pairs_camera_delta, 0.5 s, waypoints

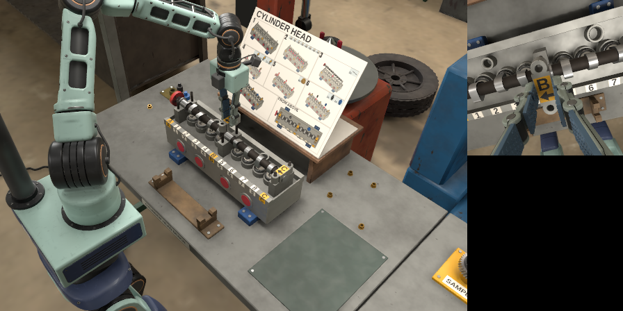R -12 -114 1340, 0 70 71, 68 52 -52, 21. Base. Camera 1120, 0 -70 -71

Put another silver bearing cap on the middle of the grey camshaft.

position x=-1 y=+8 z=+9 rotation rx=+0.0 ry=-0.1 rz=+0.0 grip=-21 | base forward=+0 left=+0 turn_left=+0.0
